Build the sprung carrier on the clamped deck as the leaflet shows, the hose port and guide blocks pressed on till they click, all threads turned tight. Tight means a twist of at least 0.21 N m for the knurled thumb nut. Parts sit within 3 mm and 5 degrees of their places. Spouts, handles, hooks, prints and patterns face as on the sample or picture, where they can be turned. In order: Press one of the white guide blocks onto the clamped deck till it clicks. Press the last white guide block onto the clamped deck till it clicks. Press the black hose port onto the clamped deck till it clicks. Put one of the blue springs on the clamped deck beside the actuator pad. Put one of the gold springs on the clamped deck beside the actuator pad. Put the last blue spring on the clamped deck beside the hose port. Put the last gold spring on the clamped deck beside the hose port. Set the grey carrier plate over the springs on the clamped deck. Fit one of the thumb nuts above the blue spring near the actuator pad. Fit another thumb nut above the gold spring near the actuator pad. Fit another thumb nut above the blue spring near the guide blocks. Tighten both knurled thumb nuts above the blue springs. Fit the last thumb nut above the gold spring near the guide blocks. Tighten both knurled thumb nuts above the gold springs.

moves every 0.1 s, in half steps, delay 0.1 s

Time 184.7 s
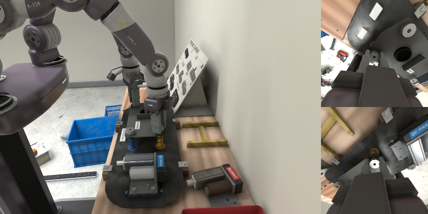C529 R492611403500600500447500415028e446501392 L467609453500600500537500407028e434491459

R500498502500608498500 L498504500500610500500
R500498502500608498500 L498504500500610500500
R500498502500608498500 L498504500500610500500
R500498502500608498500 L498504500500610500500
R498498502500608498500 L498504500500610500500
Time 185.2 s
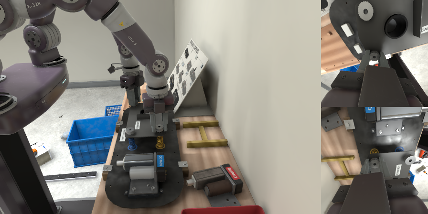C529 R492611403499600500401499488028e446502392 L467609453500600500449500414028e434491459

R498498502500608498500 L498504500500610500500
R498498502498608498500 L498504500500608500500
R498498502498608498500 L498504500500608498500
R498498502500586498500 L498504500500610500500
R498498502500542498500 L498504500500608500500
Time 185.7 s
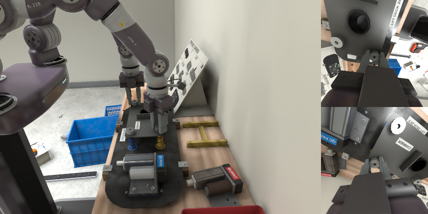C529 R492611403499600500443499582028e446502392 L467609453500600500400500508028e434491459

L498504500500608500500
L498504500500610500500
L498504500500610500500
L498504500500608500500
L498502500500594500500
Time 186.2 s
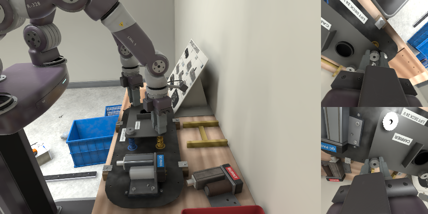C529 R492611403499600501452499588028e446502391 L467609453500600500454500589028e434491459

L498498500500566500500
L498496500500536500500
L498496500500516500500
hold
hold
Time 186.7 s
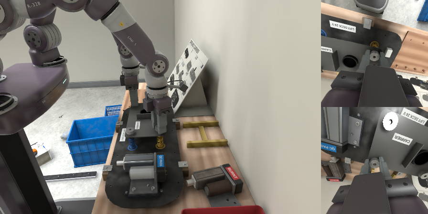C529 R492611403499600501452499588028e446501391 L467609453500600500495500600028e434490459

R498498502498500500513 L498496500500500500513
hold
hold
hold
R500500500500492500500 L498498500500492500500
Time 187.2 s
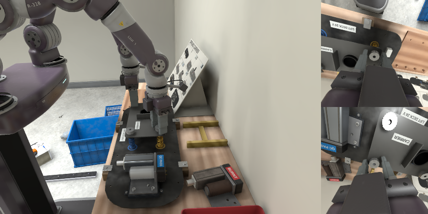C529 R491611404499600500452500588041e446502392 L467609453500600500495500600041e434490459

R500500500500454500500 L498498500500454500500
R498498500500414500500 L498500500500414500500
R496498499500396500500 L498500500500394500500
R498498500500390500500 L498500500500390498500
R498498500500390500500 L498498500500390498500
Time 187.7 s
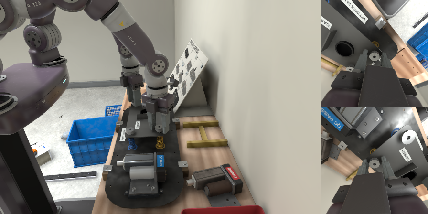C529 R492611404500600500414500551041e446502392 L467609453500600500445500583041e434490459

R498498500500392502500 L498498500500392500500
R498498500500390502500 L498500500500390500500
R500498500502390500500 L498500500500390500500
R498498500502392500500 L498498500500392500500
R498498500500390500500 L498498500500390500500
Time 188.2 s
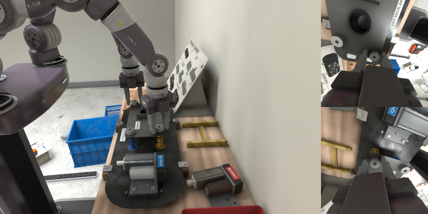C529 R492611404500600500412500452041e446501392 L467609453501600501400501495041e434490459

R498498500498390500500 L498500502500390500500
R498498500500392502500 L498500502500390500500
R498498500500390502500 L498498500500390500500
R498498500500390500500 L498498500500390500500
R498500500500390500500 L498500500500390500500
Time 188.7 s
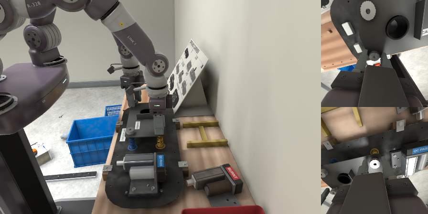C529 R492611404500600500506500400041e446501392 L468609453500600501463501407041e434491459

R498498500500392500500 L498500500500392500500
R498498500500392500500 L498498500500392498500
R498498500500390500500 L498498500500390498500
R498498500500390500500 L498498500500390500500
R498498500500390500500 L498500500500390500500
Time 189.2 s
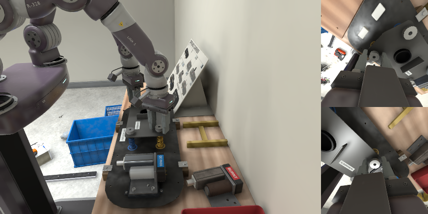C529 R492611403500600501589501454041e446501391 L467609453500600501560501420041e434491459

R498498502498390500500 L498500500500392500500
R498498502498392500500 L498498500498392498500
R498498500500392500500 L498498500500390498500
R498498500500390500500 L498498500500390500500
R498500500500390500500 L498500500500390500500
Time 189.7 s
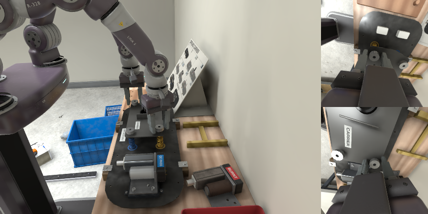C529 R492611404500600500585500552041e446501392 L467609453500600500599500511041e434491459

R498500500500390500500 L498500500500390500500
R498498500500390500500 L498498500500390500500
R498498500500398500500 L498498500500398498500
R498498500500436500500 L498498500500436498500
R498498500500478500500 L498498500500478500500
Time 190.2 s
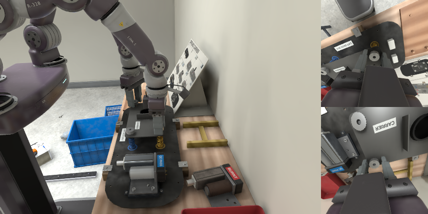C529 R492611404500600500511500599041e446502392 L468610453500600500552500585041e434491459

hold
hold
R498498500500500500475 L498500500500502500475
hold
hold
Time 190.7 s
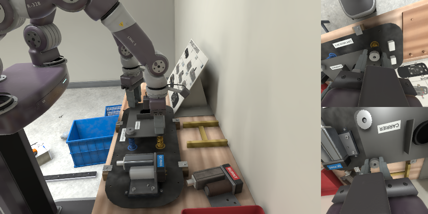C529 R492611403499600500500500600028e446502392 L468610453500600500544500590029e434491459

hold
R500498502500508500500 L496498499500506500500
R500498502500546500500 L496498499500546500500
R500498502500588498500 L496498499500588500500
R500498502500608498500 L498498500500606500500
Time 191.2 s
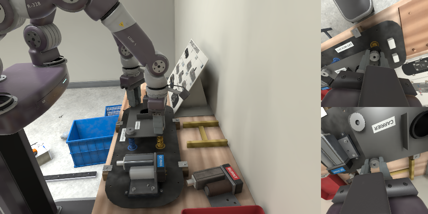C529 R492611403499600500523500597028e446502392 L468610453500600500563500577028e434491459

R500498502500612500500 L498498502500610500500
R500498502500612500500 L498498502500612500500
R500498502500610498500 L498498502500610500500
R498498502500612498500 L498498502500610500500
R498498502500612498500 L498498502500610500500
